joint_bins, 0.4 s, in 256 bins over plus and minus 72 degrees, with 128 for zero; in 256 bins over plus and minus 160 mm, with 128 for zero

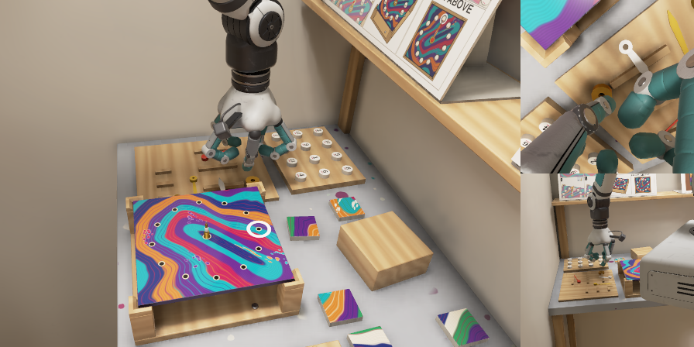R joints 30 47 97 0 36 -63, 544 -277 61, 0 0 -100, 84 55 0, 20, tips 0 0 147, 26 -8 108, 16 22 108, -16 22 108, -26 -8 108. Torso joints 787. Base. Camera -54 -497 510, 77 25 -59, 35 -94 5

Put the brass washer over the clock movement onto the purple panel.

123 117 156 128 111 143 34 128 128 128 128 128 128 128 128 128 128 128 128 128 128 128 128 128 128 128
